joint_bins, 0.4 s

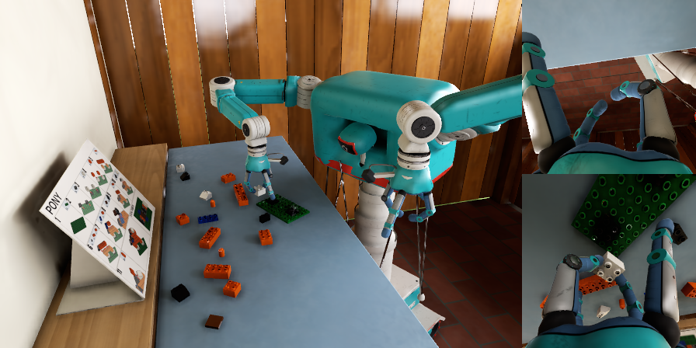R joints 83 64 -80 128 86 -79 88, 369 -209 58, 1 -1 -100, 99 -10 1, 25, tips 0 -19 122, 81 0 120, 0 20 122, -76 0 122. L joints 134 86 -123 119 -65 74 -36, 400 339 202, 1 0 -100, 15 -99 0, 12, tips 0 13 111, 96 0 109, 0 -13 111, -95 0 110. Torso joints 303. Base. Camera 1056 695 651, -55 -71 -43, -77 63 -5

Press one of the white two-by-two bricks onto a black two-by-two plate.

126 106 125 139 116 125 161 21 128 128 128 128 128 128 128 128 128 128 128 128 128 128 128 128 128 128 128 24 128 128 128 128 128 128 128 128 128 128 128 128 128 128 128 128
